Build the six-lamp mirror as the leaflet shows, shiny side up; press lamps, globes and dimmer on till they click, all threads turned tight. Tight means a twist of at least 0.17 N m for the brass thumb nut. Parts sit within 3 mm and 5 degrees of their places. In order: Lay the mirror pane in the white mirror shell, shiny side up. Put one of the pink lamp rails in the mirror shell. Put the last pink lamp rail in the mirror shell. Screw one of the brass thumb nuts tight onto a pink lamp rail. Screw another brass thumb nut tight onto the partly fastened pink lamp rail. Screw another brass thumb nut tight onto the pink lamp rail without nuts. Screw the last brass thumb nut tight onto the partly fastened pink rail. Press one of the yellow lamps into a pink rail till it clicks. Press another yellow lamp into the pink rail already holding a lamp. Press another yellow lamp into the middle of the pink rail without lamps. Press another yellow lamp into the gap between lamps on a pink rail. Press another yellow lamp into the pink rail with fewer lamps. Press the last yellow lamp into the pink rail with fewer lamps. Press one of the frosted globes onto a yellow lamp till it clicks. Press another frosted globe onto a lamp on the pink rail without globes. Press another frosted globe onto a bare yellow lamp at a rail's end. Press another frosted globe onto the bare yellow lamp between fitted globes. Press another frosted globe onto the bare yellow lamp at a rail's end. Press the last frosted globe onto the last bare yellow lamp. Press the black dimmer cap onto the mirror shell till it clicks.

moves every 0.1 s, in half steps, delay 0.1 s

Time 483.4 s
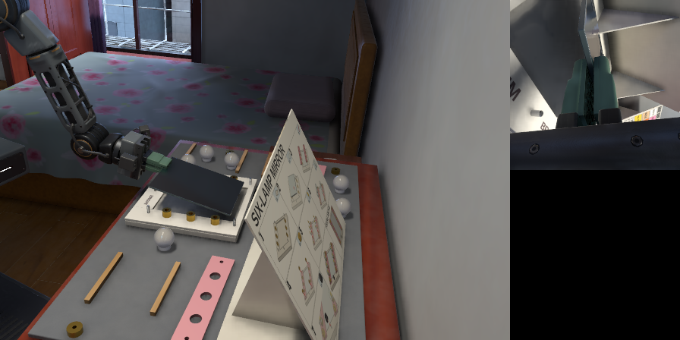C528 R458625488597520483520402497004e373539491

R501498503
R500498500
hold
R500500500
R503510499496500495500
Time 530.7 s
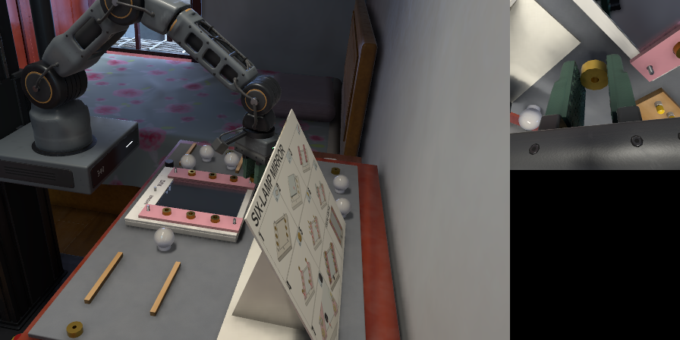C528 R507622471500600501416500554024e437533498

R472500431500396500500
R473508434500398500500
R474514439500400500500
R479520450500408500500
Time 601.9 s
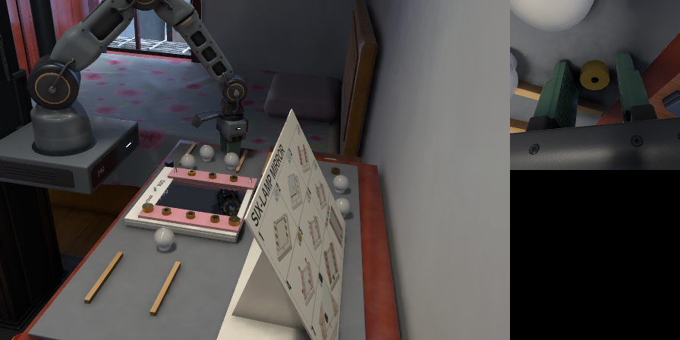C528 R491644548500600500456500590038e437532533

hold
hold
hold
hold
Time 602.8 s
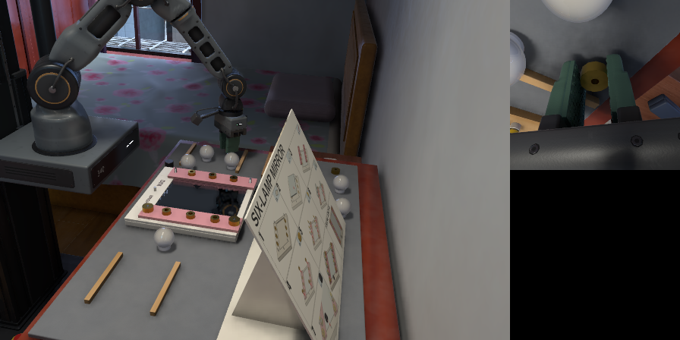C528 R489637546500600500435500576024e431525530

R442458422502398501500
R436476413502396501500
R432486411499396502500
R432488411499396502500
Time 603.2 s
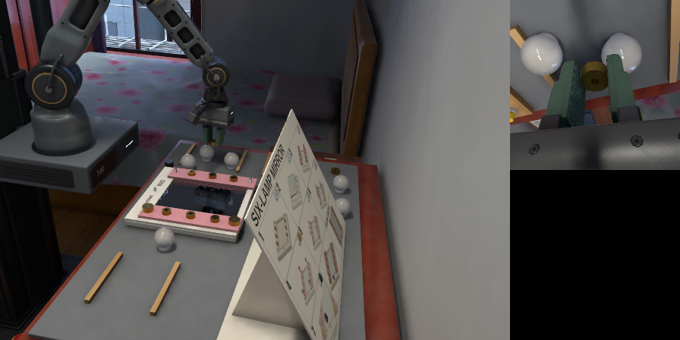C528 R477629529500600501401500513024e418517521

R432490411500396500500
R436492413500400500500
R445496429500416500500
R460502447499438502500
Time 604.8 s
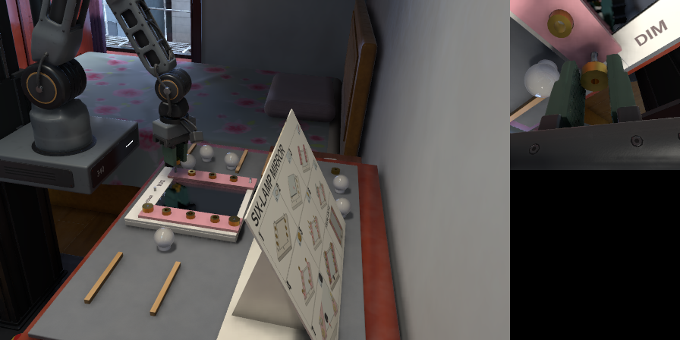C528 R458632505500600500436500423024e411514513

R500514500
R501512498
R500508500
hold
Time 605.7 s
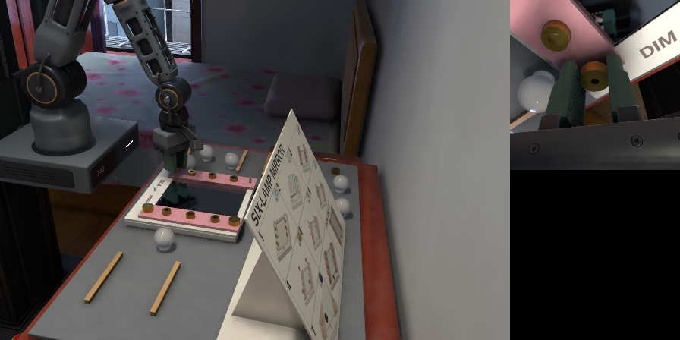C528 R459636505500600500434500425024e414515513

R498502499500592500500
R498502499500614500500
R498502499499618502500
R498502499499620502500
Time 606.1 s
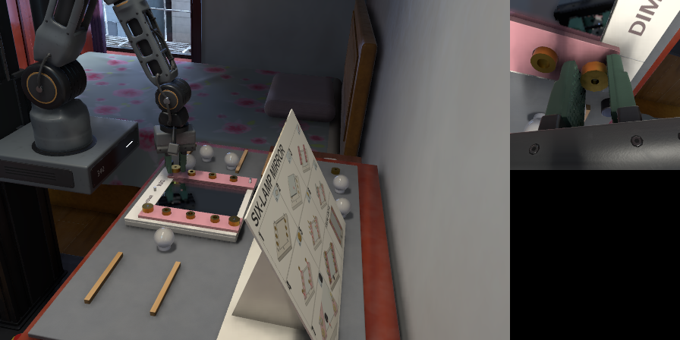C528 R459636505500600500401500490024e414515512

R498502499499620502500
R498502499499620502500
R498502499499618502500
R498502499499618502500
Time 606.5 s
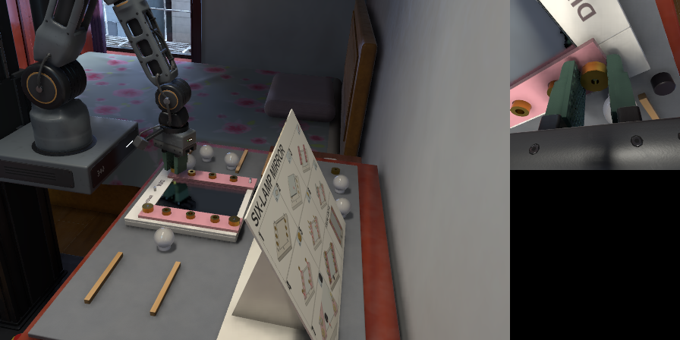C528 R459636505501600500436500577024e414515512

R498502499499620502500
R498502499499620502500
R498502499499618502500
R498502499499618502500
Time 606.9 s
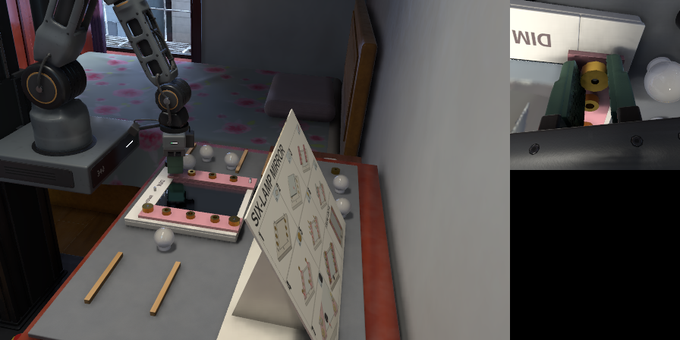C528 R459636505500600500508500600024e414515512

R498502499499618502500
R498502499499620502500
R498502499499620502500
R498502499499618502500
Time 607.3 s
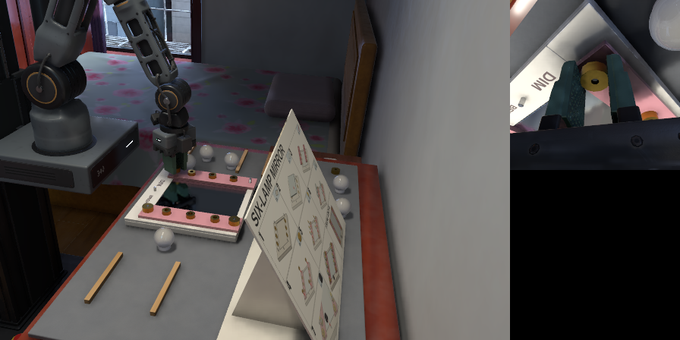C528 R459636505501600500581499558024e414515512

R498502499499618502500
R498502499499620502500
R498502499499620502500
R498502499499618502500
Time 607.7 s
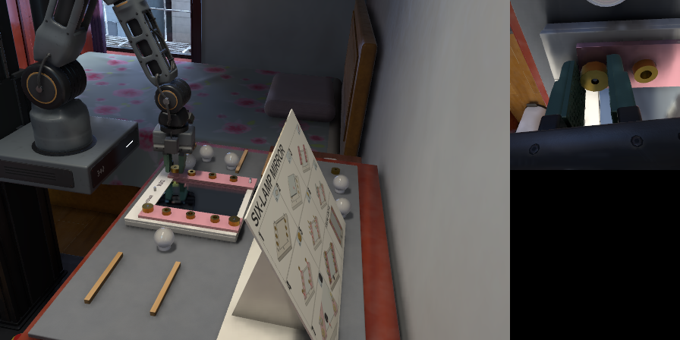C528 R459636505501600500597499475024e414515512

R498502499499618502500
R498502499499618502500
R498502499499610502510
R498502499499570502506
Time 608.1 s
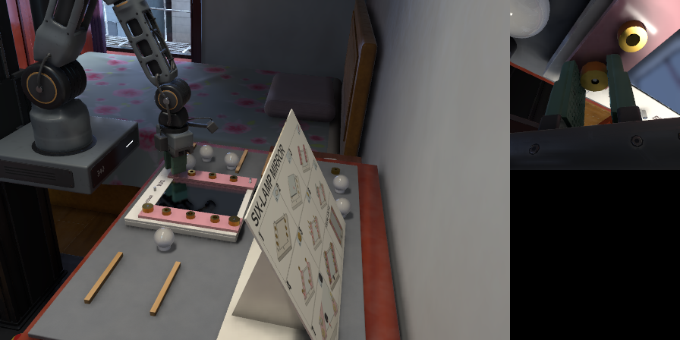C528 R459637505501600500539500408024e414515512

R498502499499528502500
hold
hold
hold
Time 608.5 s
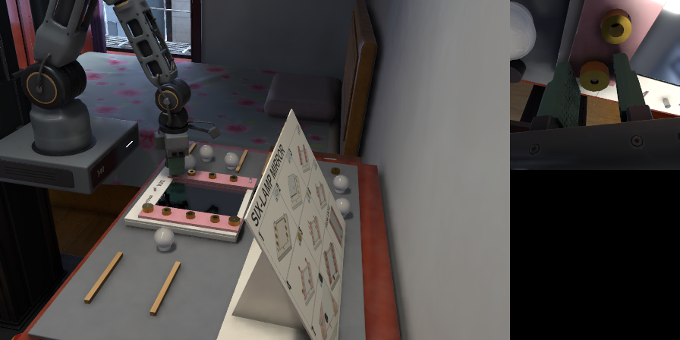C528 R458637505500600500534499406030e415515512

hold
hold
R500500500502452501500
R500500500502402501500
R500500500500382500500
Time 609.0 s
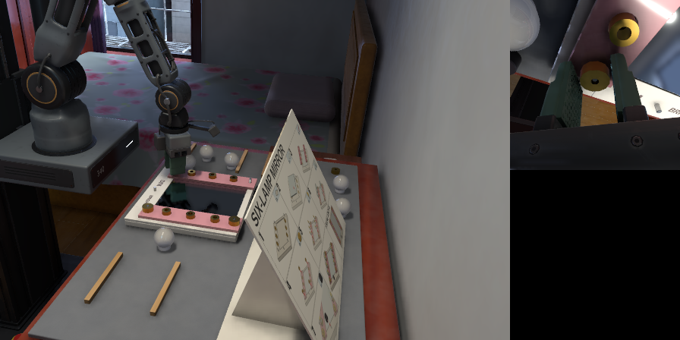C528 R458637505500600500572500430030e415515512

R500500500501382498500
R500500500502380501500
R500500500502380501500
R500500500500382500500
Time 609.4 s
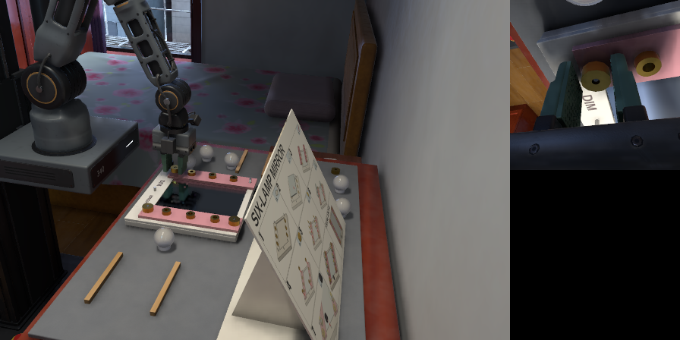C528 R458637505500600500599500510030e415515512

R500500500501382498500
R500500500502380501500
R500500500502380501500
R500500500500382500500
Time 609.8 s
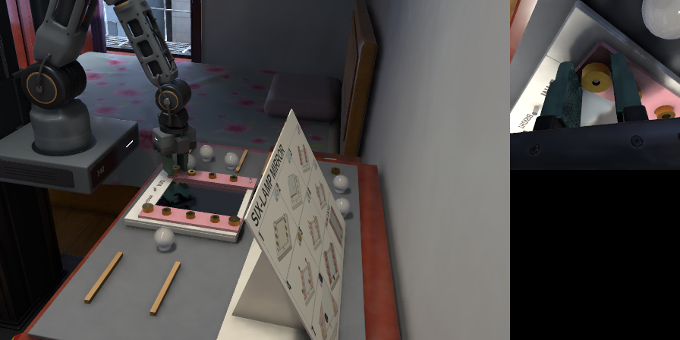C528 R458637505500600500565500576030e415515512

R500500500501382498500
R500500500500380500500
R500500500500380500500
R500500500502382501500
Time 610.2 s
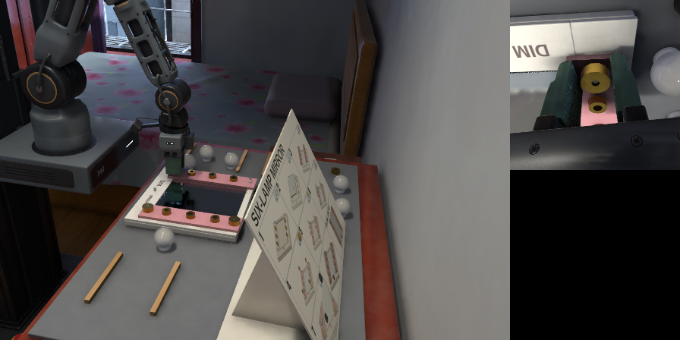C528 R458637505500600500483500599030e415515513

R500500500502382501500
R500500500500380500500
R500500500500380500500
R500500500500382500500
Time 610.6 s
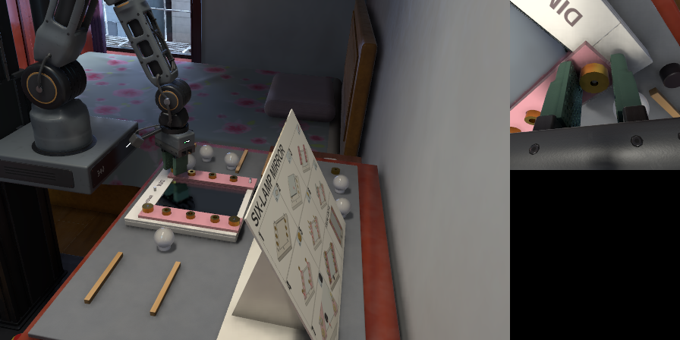C528 R458637505500600500414500550030e415515513

R500500500502382501500
R500500500502380501500
R501500498501382498500
R500500500501382498500
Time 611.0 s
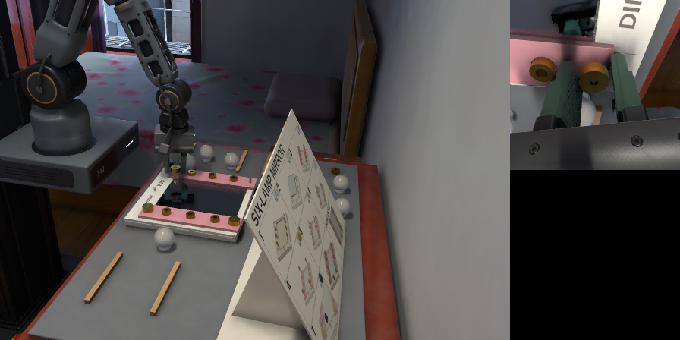C528 R458637505500600500410500456030e415515512

R498498499500390500485
R500500500500430500500
R500500500500472500500
hold
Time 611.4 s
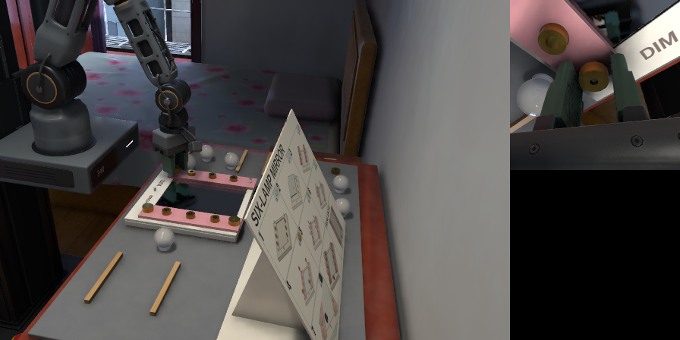C528 R458637505500600500436500423027e415515512

hold
hold
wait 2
R498500499500548500500
R498500499500598500500
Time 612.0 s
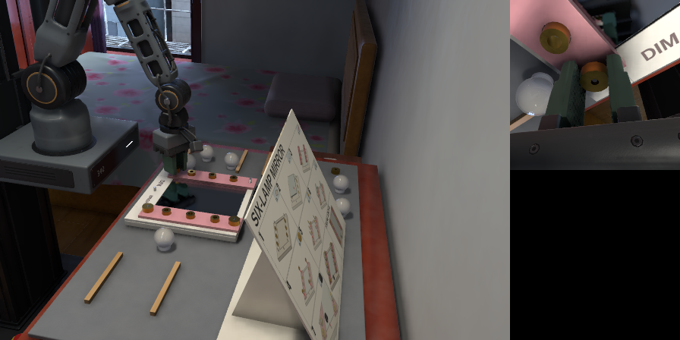C528 R458637505500600500434500425024e415515513

R498500499500618500500
R498500499500620500500
R498500499500620500500
R498500499499620502500
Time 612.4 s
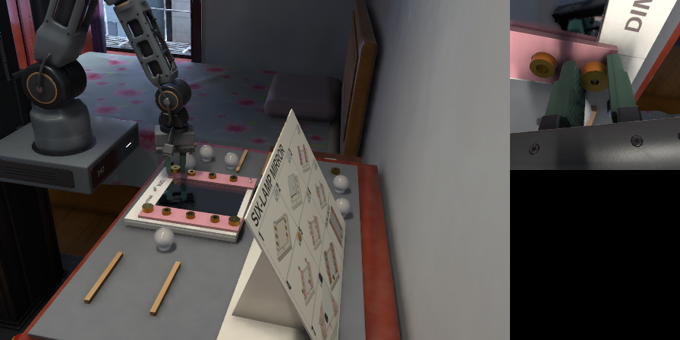C528 R459637505500600500401500511024e415515512

R498500499499620502500
R498500499499620502500
R498500499499620502500
R498500499499620502500
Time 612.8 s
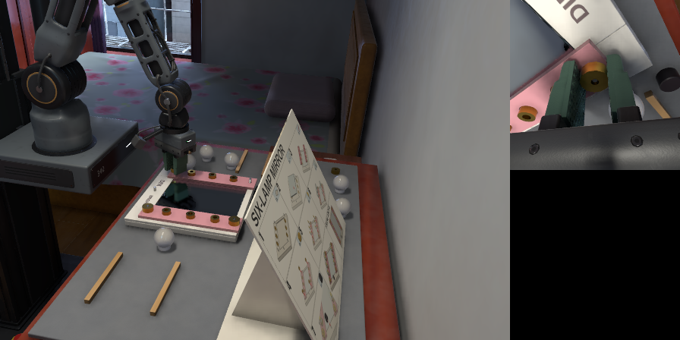C528 R459637505500600500445500583024e415515512

R498500499499620502500
R498500499499620502500
R497500501499620502500
R497500501497620501500
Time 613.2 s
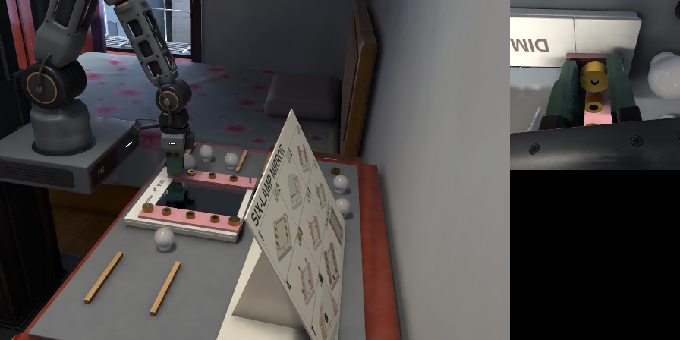C528 R459637505500600500529499596024e415515512

R497500501499620502500
R497500501499620502500
R497500501499620502500
R497500501499620502500
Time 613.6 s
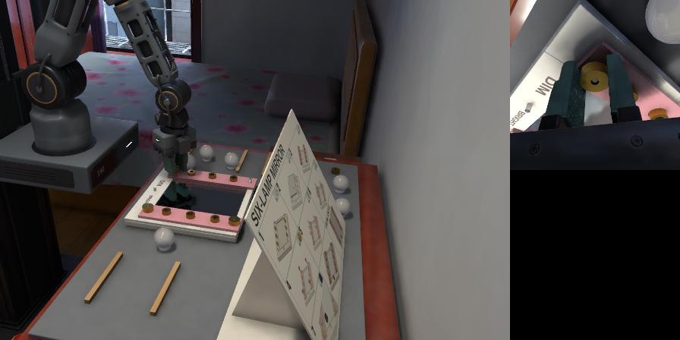C528 R459637505501600500587499549024e415515512

R497500501499618502500
R497500501499618502500
R497500501499620502500
R497500501499620502500
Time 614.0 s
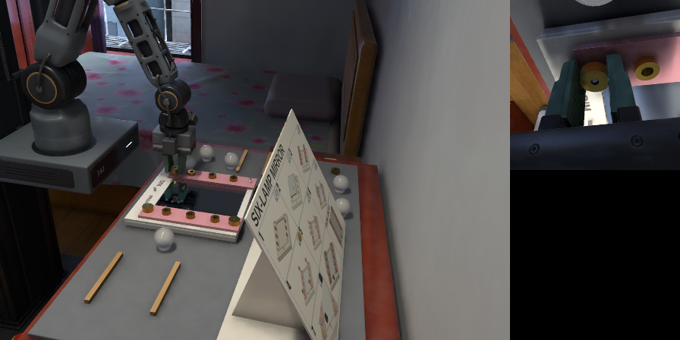C528 R458637505501600500589499455024e415515512

R499500502499620502500
R499500502499610502510
R500500500499570502506
R500500500500526500500
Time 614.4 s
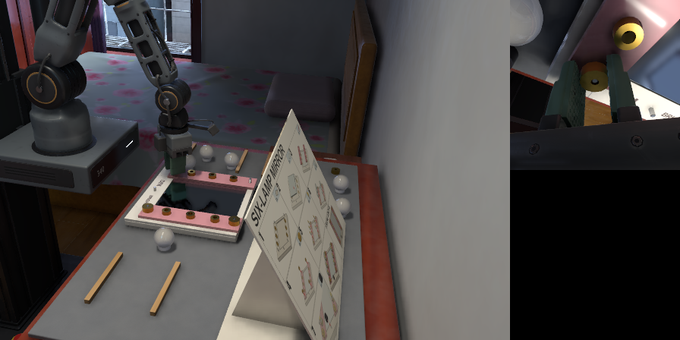C528 R458637505500600500539500408024e415515512

hold
R500500500500500500500
hold
hold
hold
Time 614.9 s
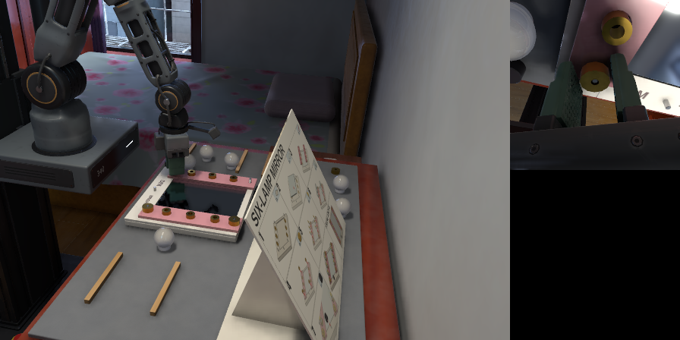C528 R458637505500600500534500406030e415515512

hold
R500500500500452500500
R500500500502402501500
R500500500502382501500
R500500500500382500500
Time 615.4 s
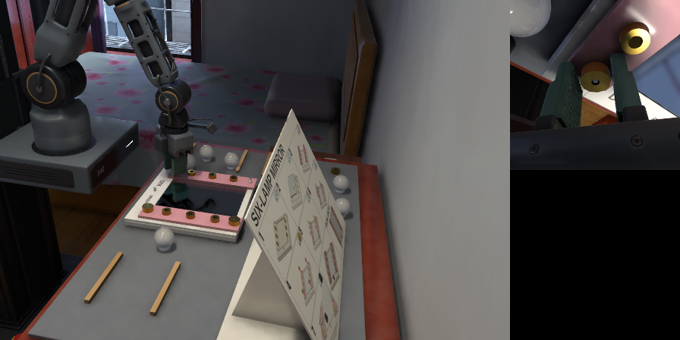C528 R458637505500600500579500439030e415515512

R500498500500382500500
R500498500500380500500
R500500500503380499500
R498500499502382501500
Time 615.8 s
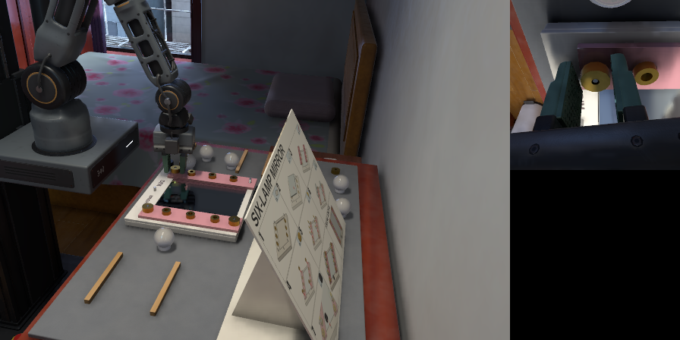C528 R458637505500600500595500531030e415515512

R498500499500382500500
R500500500500380500500
R500500500502380501500
R500500500502382501500
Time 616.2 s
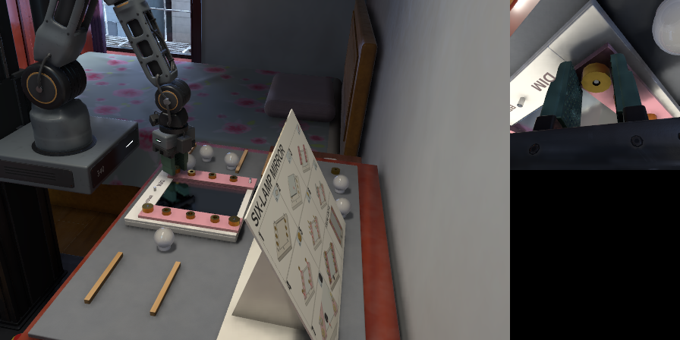C528 R458637505500600500546500589030e415515512

R500500500500382500500
R500500500501382498500
R500500500502380501500
R500500500502380501500
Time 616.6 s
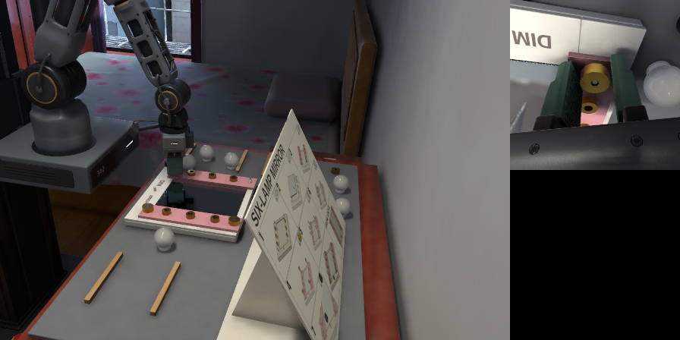C528 R458637505500600500462500593030e415515512

R502500501500380500500
R500500500501382498500
R500500500500382500500
R500500500500382500500
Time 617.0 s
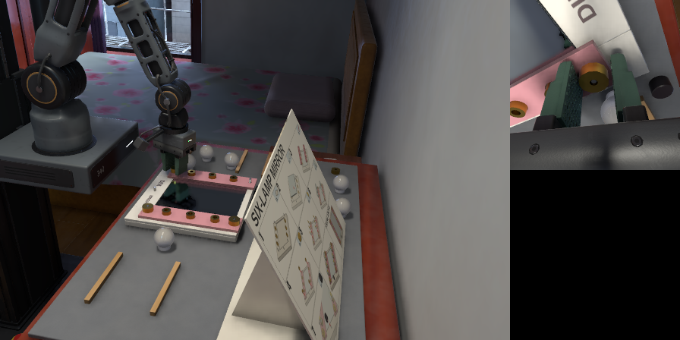C528 R458637505500600500405500531030e415515512

R500500500502382501500
R500500500502380501500
R501500498501380498500
R500500500501388498485
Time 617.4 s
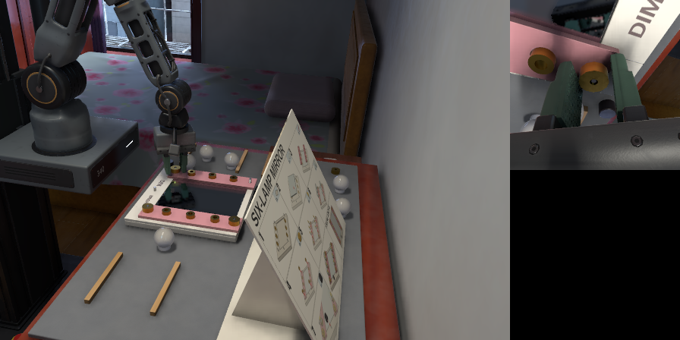C528 R458637505500600500421500438030e415515512

R498500499500430500500
R500500500500474500500
hold
hold
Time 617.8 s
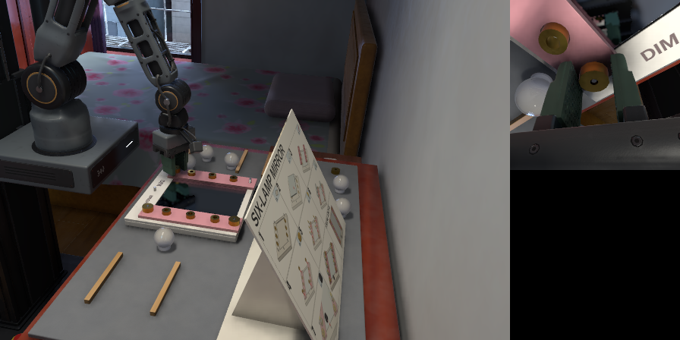C528 R458637505500600500436500423024e415515512

hold
hold
hold
R498500499500548500500
R498500499499596502500
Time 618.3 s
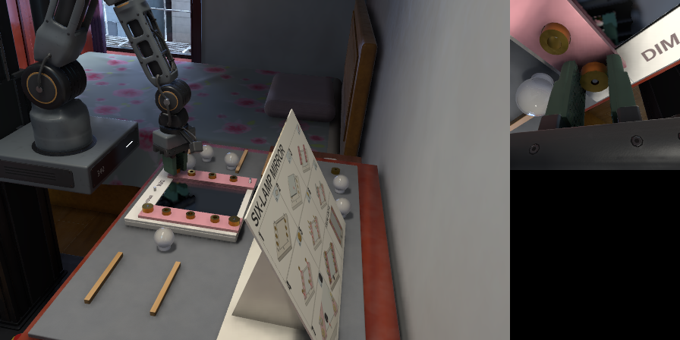C528 R458637505501600500427500432024e415515512

R498500499499618502500
R498500499500620500500
R498500499499620502500
R498500499499618502500
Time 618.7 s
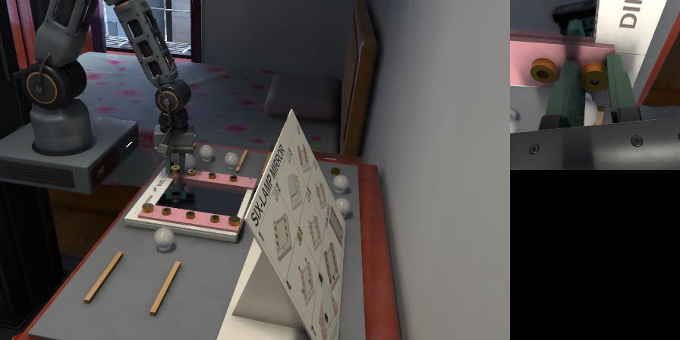C528 R459637505500600500401500512024e415515512

R498500499499620502500
R498500499499620502500
R498500499499620502500
R498500499499618502500
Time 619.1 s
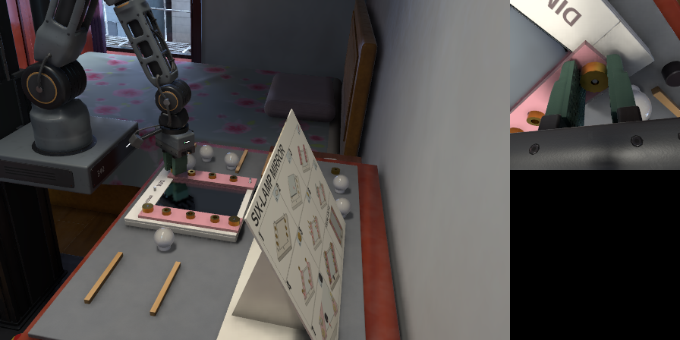C528 R459637505501600500445500584024e415515512

R498500499499620502500
R498500499499618502500
R497500501499620502500
R497500501499618502500
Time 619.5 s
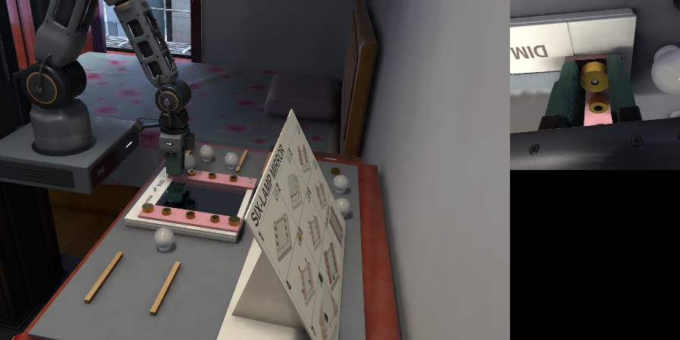C528 R459637505501600500529500596024e415515512

R497500501499618502500
R497500501499620502500
R497500501499620502500
R497500501499618502500
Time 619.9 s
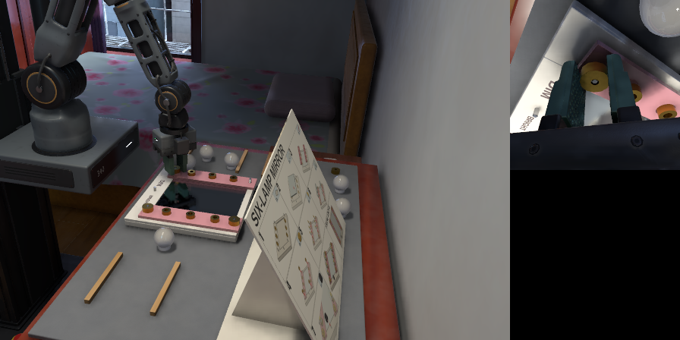C528 R459637505501600500592499539024e415515512

R497500501499618502500
R497500501499618502500
R497500501499620502500
R497500501499620502500
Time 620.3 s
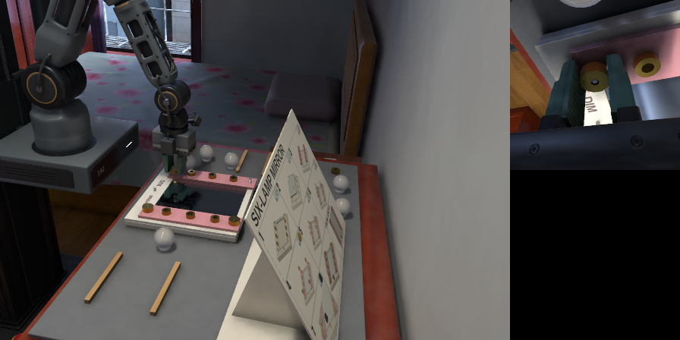C528 R458637505501600500584499446024e415515512

R499500502499620502500
R499500502499610502510
R500500500499570502506
hold
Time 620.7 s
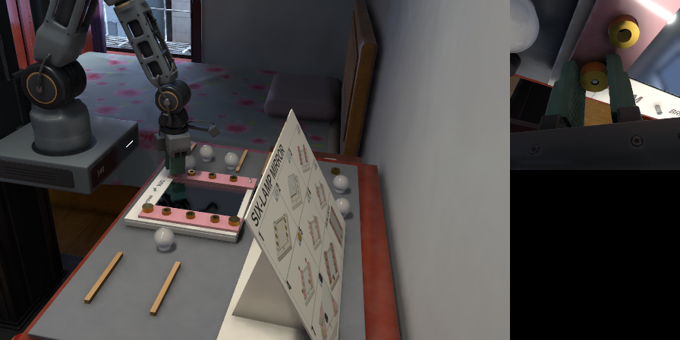C528 R458637505500600500536499407024e415515512

R500500500500504500500
hold
hold
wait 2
R500500500502452501500
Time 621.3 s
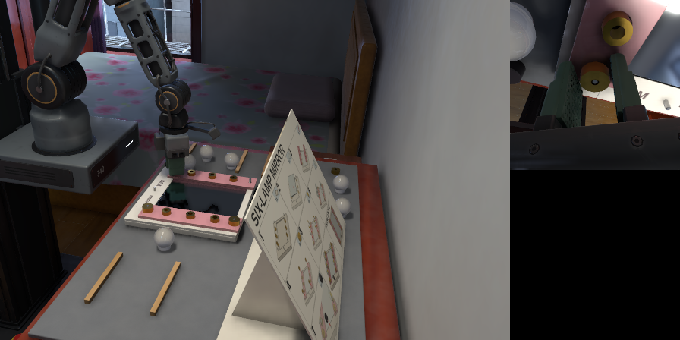C528 R458637505500600500535500406030e415515512

R500500500502404501500
R500500500500382500500
R500500500500380500500
R500500500502382501500
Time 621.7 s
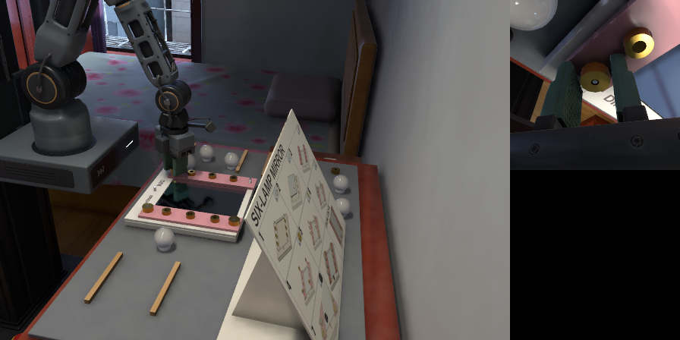C528 R458637505500600500590500457030e415515512

R500500500502382501500
R500500500501380498500
R500498500501380498500
R498498499502382501500
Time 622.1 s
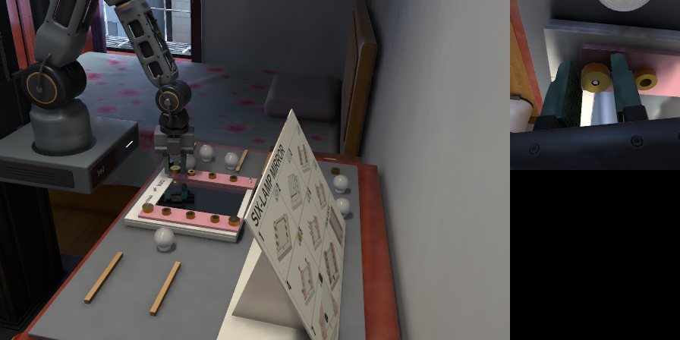C528 R458637505501600500595500532030e415515512

R500500500502382501500
R500502500500382500500
R500500500500380500500
R500500500500380500500
